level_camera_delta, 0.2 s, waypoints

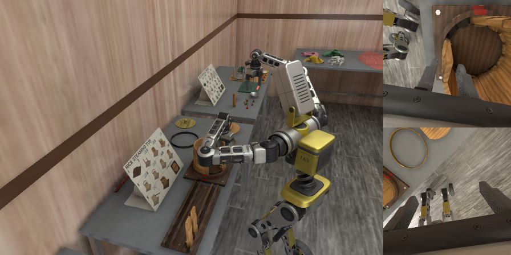R 380 715 1773, 0 100 0, 77 0 64, 110. L 143 947 1382, -1 100 -1, -84 0 54, 34. Base. Camera 1117, -2 50 87, 100 4 0

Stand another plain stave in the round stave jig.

R500500500 L499470498500500500500
